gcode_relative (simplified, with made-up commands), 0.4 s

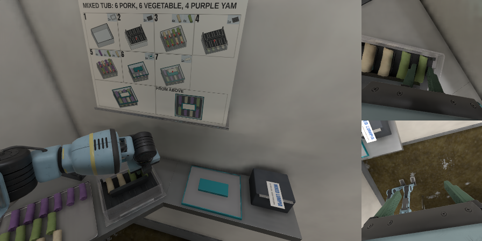R 329 -362 1023, 0 0 -100, 0 -100 0, 110. L 561 277 836, 26 26 -93, 69 -72 0, 28. Base. Head 14 35. Camera 170 21 1388, 80 20 -57, 24 -97 0

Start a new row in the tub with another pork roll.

T2 G91 G1 X-10.3 Y5.9 Z60.6 A-0.2 B0.9 C-0.1 S28.2
